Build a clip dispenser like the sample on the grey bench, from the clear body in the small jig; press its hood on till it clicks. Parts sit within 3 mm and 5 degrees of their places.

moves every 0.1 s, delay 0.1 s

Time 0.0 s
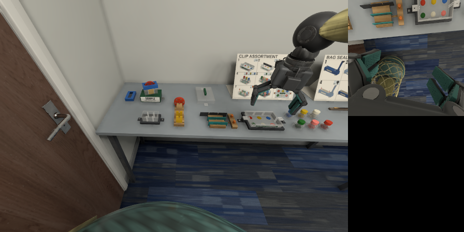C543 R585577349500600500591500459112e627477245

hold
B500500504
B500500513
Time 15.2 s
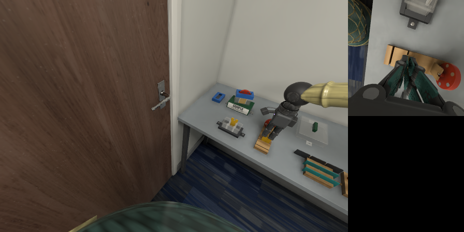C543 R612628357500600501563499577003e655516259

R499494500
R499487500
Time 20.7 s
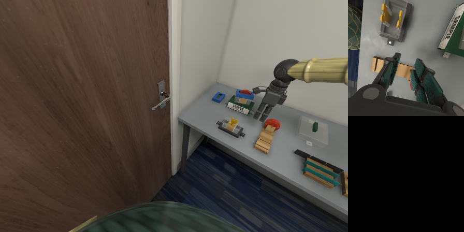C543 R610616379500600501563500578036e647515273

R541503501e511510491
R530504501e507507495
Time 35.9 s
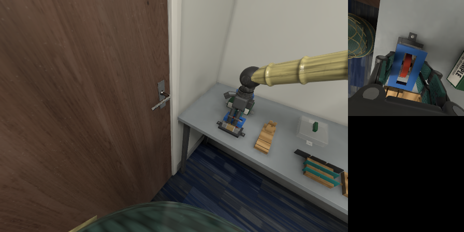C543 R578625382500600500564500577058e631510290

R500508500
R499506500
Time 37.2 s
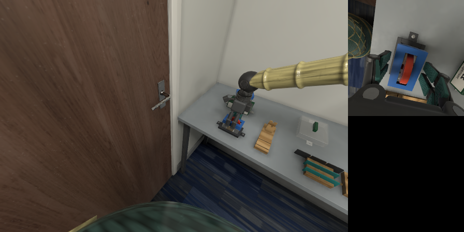C543 R577629382500600500564499577078e631513292

R500499500
R500493500
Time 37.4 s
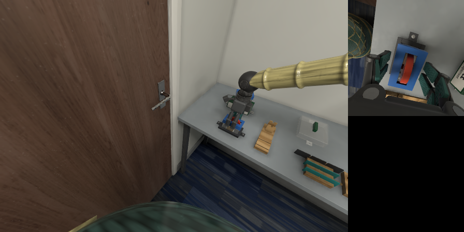C543 R578629382500600500564499577078e631512292

R500484500
R499469500e502489489
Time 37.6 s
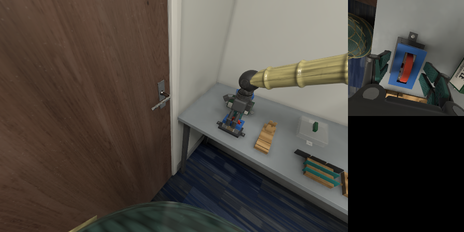C543 R577627382500600500564499577078e631512291

R499458500e502486485
R500452500e500483484
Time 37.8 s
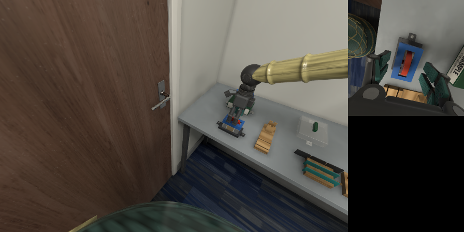C543 R577619382500600501564499577078e631510289

R500454500e499483486
R499466501
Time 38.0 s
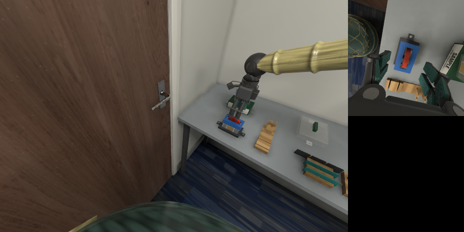C543 R578608382500600501564499577078e631506285

R500480501
R500492500
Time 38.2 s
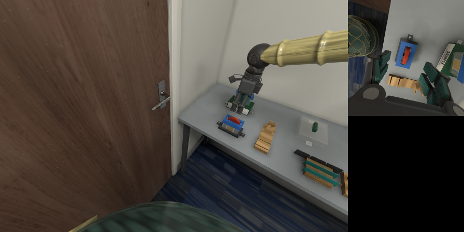C543 R578602382500600501564499577078e631503283

hold
hold
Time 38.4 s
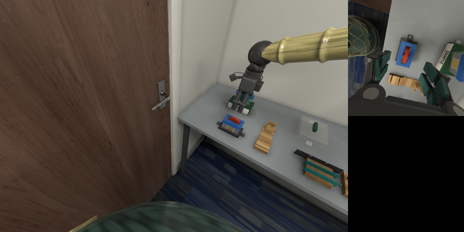C543 R578601382500600501564499577078e631502282

hold
hold
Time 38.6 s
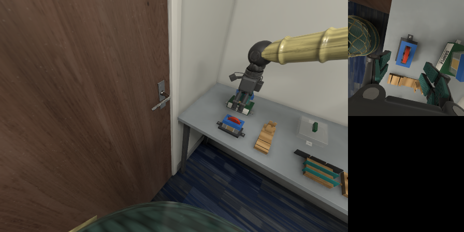C543 R578601382500600500564499577078e631502282

hold
hold
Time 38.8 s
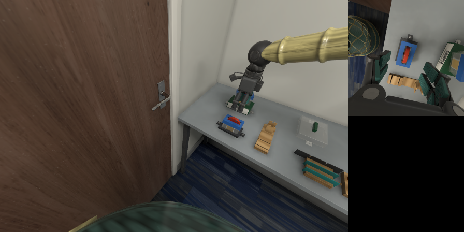C543 R578601382500600500564499577078e631502282

hold
hold
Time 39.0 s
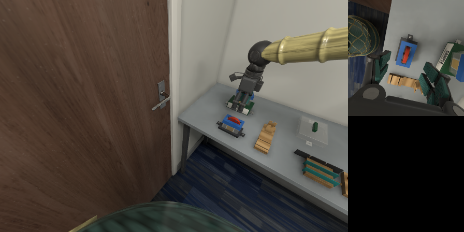C543 R578601382500600500564499577078e631502282

done
